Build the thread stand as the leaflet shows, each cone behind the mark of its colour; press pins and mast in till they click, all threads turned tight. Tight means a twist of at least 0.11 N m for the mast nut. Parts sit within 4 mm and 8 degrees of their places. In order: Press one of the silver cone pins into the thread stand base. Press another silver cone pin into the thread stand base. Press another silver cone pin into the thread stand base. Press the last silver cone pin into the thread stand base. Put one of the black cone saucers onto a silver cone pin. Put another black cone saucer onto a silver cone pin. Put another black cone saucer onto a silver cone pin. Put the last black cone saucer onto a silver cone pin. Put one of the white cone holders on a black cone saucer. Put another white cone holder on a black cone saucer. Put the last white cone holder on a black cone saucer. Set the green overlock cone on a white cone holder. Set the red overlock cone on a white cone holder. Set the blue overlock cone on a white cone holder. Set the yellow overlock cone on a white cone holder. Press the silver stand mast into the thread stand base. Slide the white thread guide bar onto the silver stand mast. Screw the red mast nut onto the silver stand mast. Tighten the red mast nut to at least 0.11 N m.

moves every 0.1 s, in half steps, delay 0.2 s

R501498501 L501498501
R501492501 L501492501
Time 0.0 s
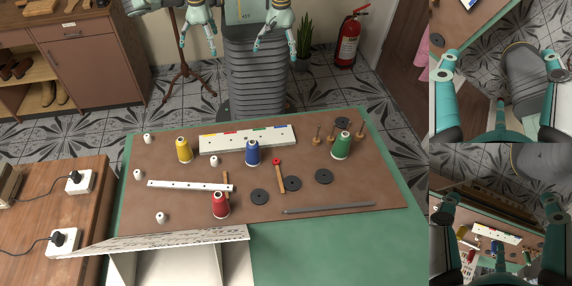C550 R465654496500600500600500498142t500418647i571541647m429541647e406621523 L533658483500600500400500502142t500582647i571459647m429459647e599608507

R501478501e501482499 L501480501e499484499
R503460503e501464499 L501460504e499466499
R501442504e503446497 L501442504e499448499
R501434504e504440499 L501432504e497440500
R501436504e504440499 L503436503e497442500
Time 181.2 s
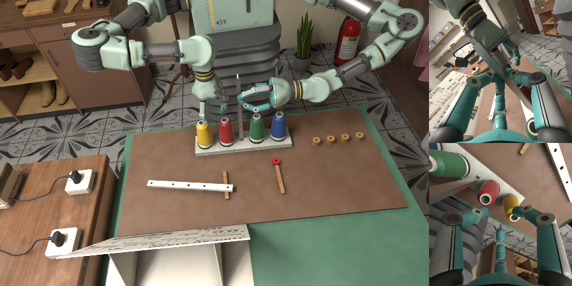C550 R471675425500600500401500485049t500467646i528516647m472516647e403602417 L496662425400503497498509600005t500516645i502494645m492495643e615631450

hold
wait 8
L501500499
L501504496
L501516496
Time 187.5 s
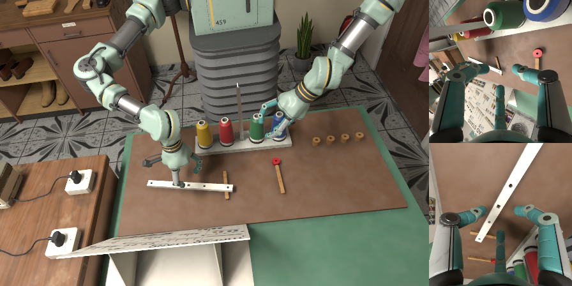C550 R447700381504600500517500599056t500464646i531518647m469518647e391626425 L516677403444583499579554528046t500531646i527484647m473484646e589577434

L511508460480562449500e412496470
L510508462484562448500e425512471
L510508462490560451500e438530469
L511508463494556455500e449540469
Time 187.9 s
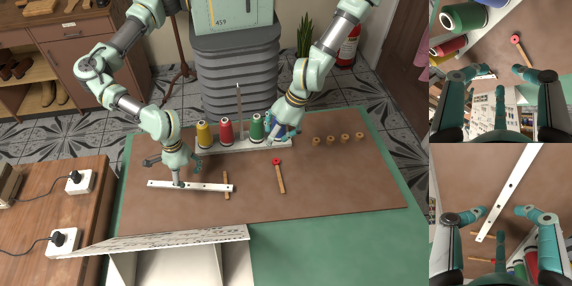C550 R447700381504600500517500599056t500464646i531518647m469518647e391626425 L519679395471596500595529490046t500531646i527484647m473484646e574572429

L515510462497540469500e469548472
L515510465497522483500e493548479
L513508476e504538487
L508502489499500499500e504524493
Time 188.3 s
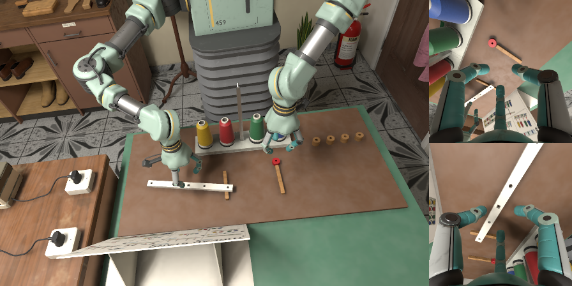C550 R447700381504600500517500599056t500464646i531518647m469518647e391626425 L521680388497600501591503458046t500531646i527484647m473484646e565577425

hold
hold
hold
hold
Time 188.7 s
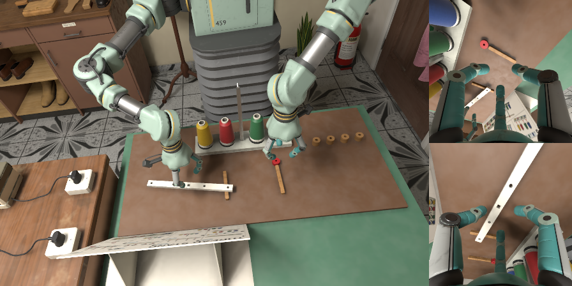C550 R447700381504600500517500599056t500464646i531518647m469518647e390627425 L523682385500600500589501455046t500531646i527484647m473484646e566581424

hold
hold
L504498504
hold
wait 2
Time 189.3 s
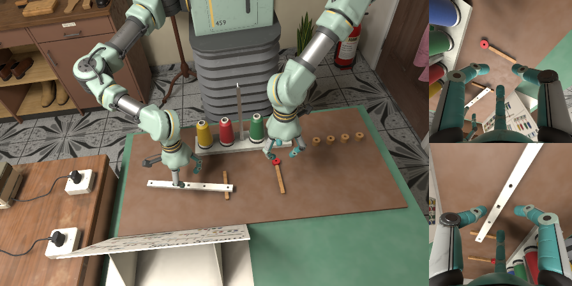C550 R447700381504600500517500599056t500464646i531518647m469518647e390627425 L523682385500600500589501455046t500531646i527484647m473484646e566581424

hold
Rt500493502i506503502m494503502
Rt500482504i519511504m481510504
Rt500463502i530517502m469518502
Rt500465499i532519498m468518498
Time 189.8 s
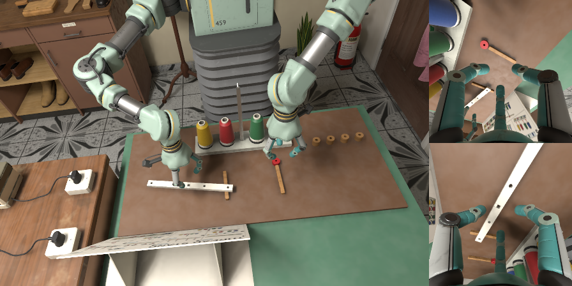C550 R447700381504600500517500599064t500460648i534520648m466520648e390627425 L523682385499600500589501455046t500531646i527484647m473484646e566581424

Rt500477497i523513496m478513496
Rt500487497
Rt500493498
Ri501501499
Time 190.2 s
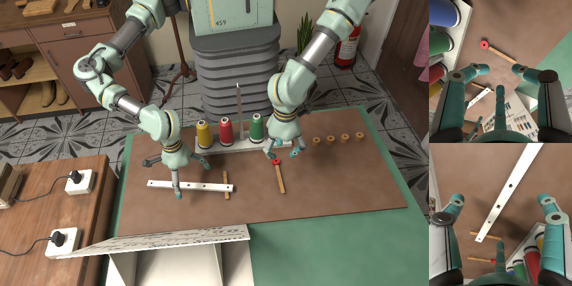C550 R447700381504600500517500599142t500422648i569540648m432539648e391627425 L523682385499600500589501455046t500531646i527484647m473484646e566581424

Rt500506500i497498500m503498500
R503502503t500513500i490494500m510494500
R503508503t500512500i490495500
R503512503t500509499i491495499m508495499
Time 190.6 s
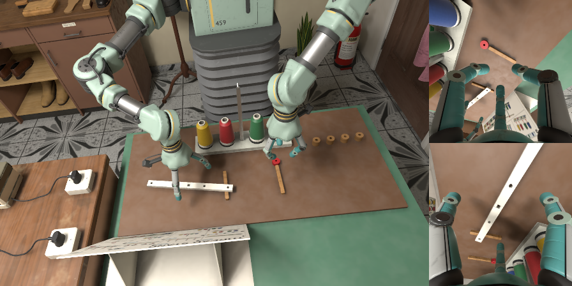C550 R447700381504600500517500599142t500421647i569539647m432539647e391627425 L523682385499600500589501455046t500531646i527484647m473484646e566581424

R503512503t500506499i491495499m509495499
R503512503t500505500i491495500m509495500
R503512503t500505500i490494500m510494500
R501512504t500507500i490494500m510494500
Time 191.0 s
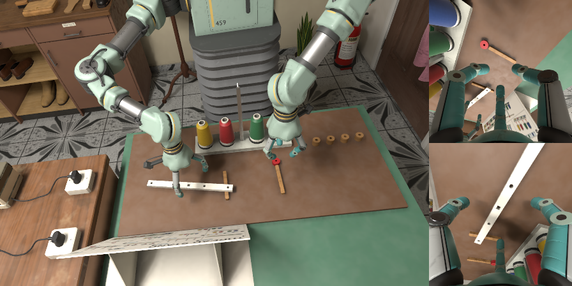C550 R447703381504600500517499599113t500434646i555532647m445532647e391628425 L523682385499600500589501455046t500531646i527484647m473484646e566581424

R501512504499498501500t500508500i490494500m510494500
R501512504t500508500i490494499m510494499
R504512504t500508500i490494495m510494495
R504512504t500508500i490494491m511494491
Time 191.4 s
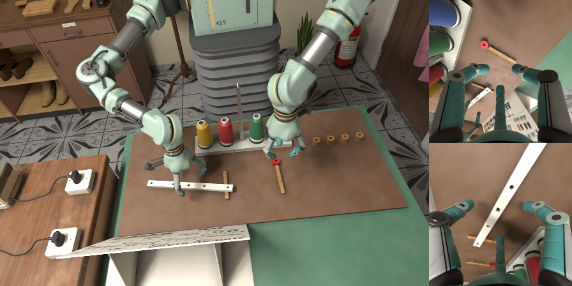C550 R447705382504600500516500599089t500442647i544525647m456525647e391629425 L523682385499600500589501455046t500531646i527484647m473484646e566581424

R504512504t500509500i488493487m512494487
R503512503499500499500t500511495i496498494m504498494
R503512503t500512492i496498495m503498495
R503514503t500512489m502499498
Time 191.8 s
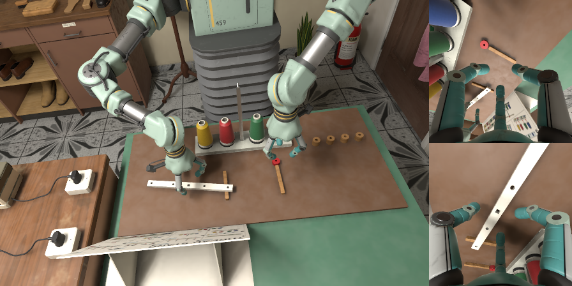C550 R448708382504600499516500599060t500453646i529517636m471517636e392631425 L523682385499600500589501455046t500531646i527484647m473484646e566581424

R503514503500498500500t500509494
R503514503t500504501i495497497m505497497
R503512503t500499501i499500500m500500499
R501518504t500501496
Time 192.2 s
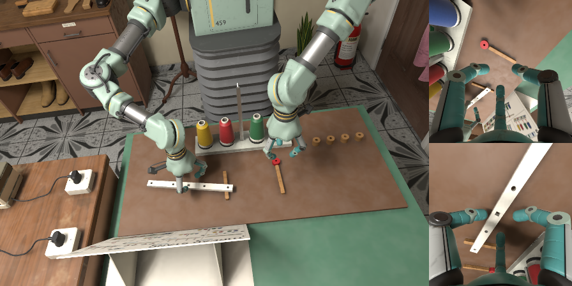C550 R448711382504600499515500599047t500468636i527516633m473516633e392633425 L523682385499600500589501455046t500531646i527484647m473484646e566581424

R500526503t500501498i499499500m501499500
R500528503t500499498i501500500m499500501
R500526503t500504498i498498500m503498501
R501516501i496498500m504498500
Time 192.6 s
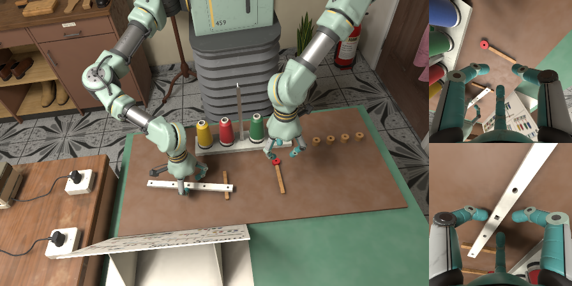C550 R448714382504600499515500599045t500468635i525515632m474515632e393634426 L523682385499600500589501455046t500531646i527484647m473484646e566581424

R501510504m504498500
R503504503t500506499i496498500m504498500
Ri496498500m504498500
Rt500504500i496498500m504498500
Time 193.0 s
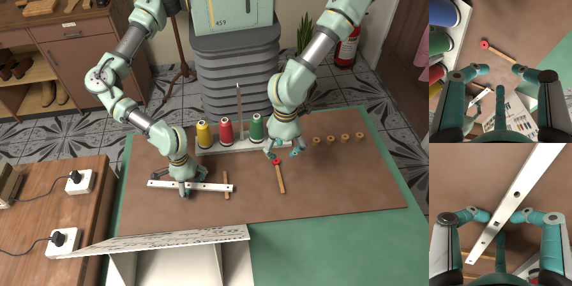C550 R448718382504600499515500599037t500472633i522513632m478513632e394637426 L523682385499600500589501455046t500531646i527484647m473484646e566581424

Rt500498500i496498500m504497500
Rt500498500i501500500m504497500
Rm504497500
Rt500503499i498498499m501499499
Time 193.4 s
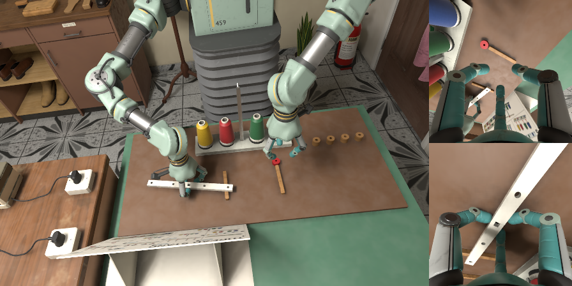C550 R448718382504600499515500599029t500474633i518511633m482511633e394637426 L523682385499600500589501455046t500531646i527484647m473484646e566581424

Rt500505498i494497498m503498498
Rt500506498i493496497m503498497
Rt500506498m504497497
Rm504496497
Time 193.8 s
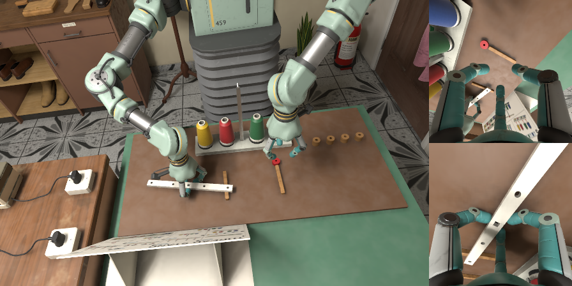C550 R448718382504600499515500599026t500475632i516510632m484510632e394637426 L523682385499600500589501455046t500531646i527484647m473484646e566581424

Ri498496499
Rm503496498
L518496504e517510500
R500494503 L550496507e552520507
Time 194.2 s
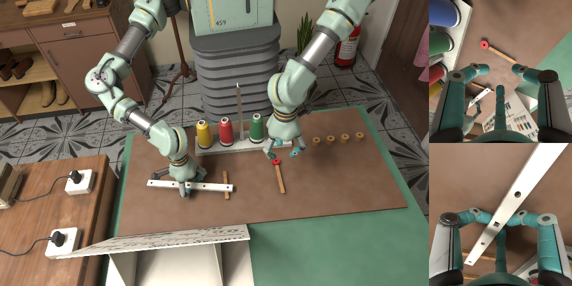C550 R448718382504600499515500599023t500476633i515510631m485510631e394637426 L523682385499600500589501455046t500531646i527484647m473484646e566581424

R500484503 L576498508e584530515
R503468503m502496498 L588500511e593538519
R504438501i497497498m503497498 L572500509e574536516
R503408503 L542496505
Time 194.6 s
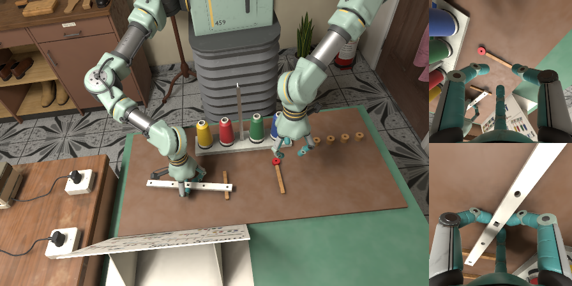C550 R448717382504600499515500599023t500476633i515510632m486510631e394637426 L531682385499600500589501455046t500531646i527484647m473484646e573582425

R504384507500498500500
R511372514500494500500
R523370525501492501500
R534372534500492503500 L500498503
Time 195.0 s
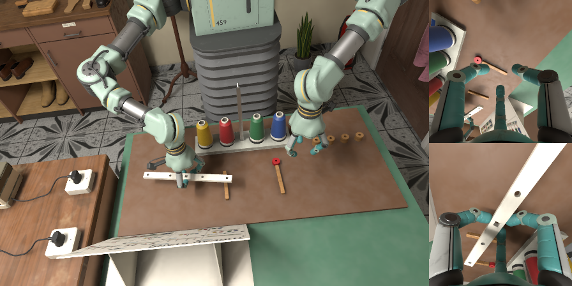C550 R449702382504600499515500599023t500476633i514510632m486510631e391629425 L538682386499600500589501455046t500531646i527484647m473484646e583586428

R544378544500492503500
R551382551500492503500
R557388556501492501500
R561392560501492501500
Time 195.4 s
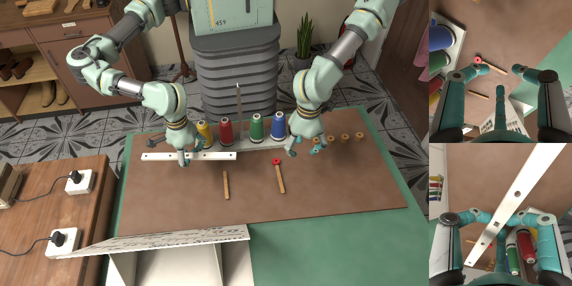C550 R454681388503600499510501600023t500476633i514510631m486510631e391617423 L538682386499600500589501455046t500531646i527484647m473484646e583586428

R567398566501492501500
R570404569501492501500
R574408573501492501500
R575414574501492501500
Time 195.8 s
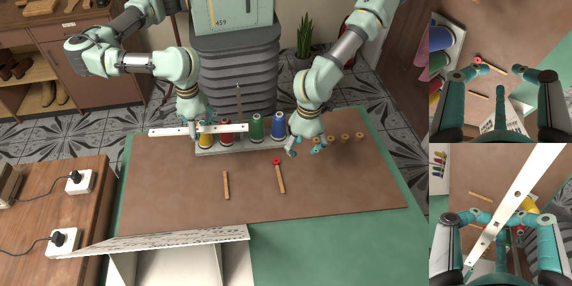C550 R465663398502600499505501600023t500476633i514510631m486510631e395607421 L538682386499600500589501455046t500531646i527484647m473484646e583586428

R577418579501492501500
R578422580501492501500
R581428583501492501500
R584434586501492501500
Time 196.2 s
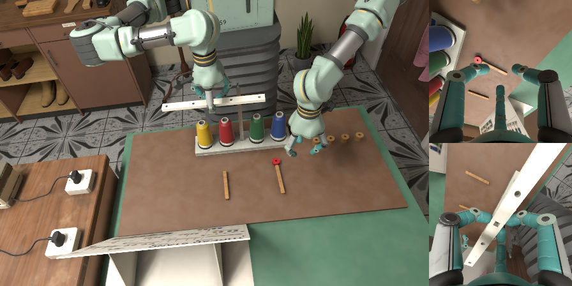C550 R477649410501600499500501600023t500476633i514510631m486510631e405598417 L538682386499600500589501455046t500531646i527484647m473484646e583586428

R588446587501492501500
R593458591
R584478586500494500500
R571506573500496500500
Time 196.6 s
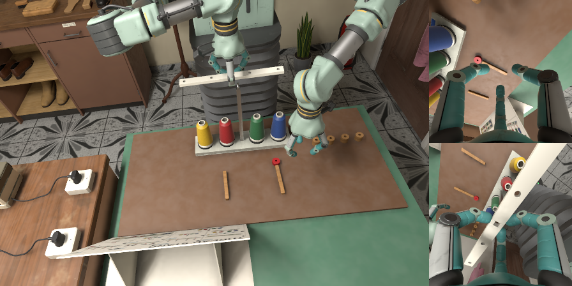C550 R492639424500600500496500600023t500476633i514510631m486510631e421590413 L538682386499600500589501455046t500531646i527484647m473484646e583586428

R548524553
R526532531
R509522514
R499512504
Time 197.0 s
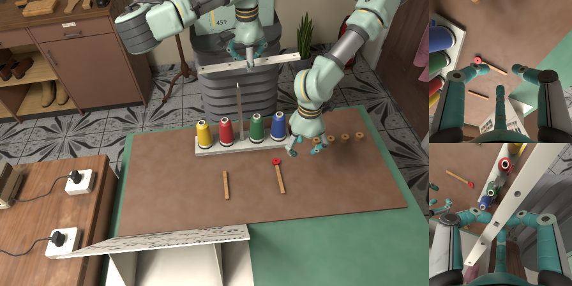C550 R504640436500600500494500600023t500476633i514510631m486510631e438589412 L539682386499600500589501455046t500531646i527484647m473484646e583586428

hold
hold
hold
hold
